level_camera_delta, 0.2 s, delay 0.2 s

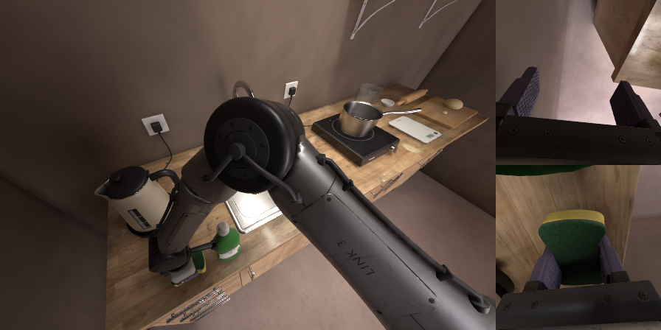R -177 571 114, 0 100 0, 50 0 -87, 47. L -562 393 -11, 0 100 0, 88 0 47, 94. Base. Camera 1525, 0 74 67, 100 0 0

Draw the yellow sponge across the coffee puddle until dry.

R500451500500500500498 L500500500 B500500500
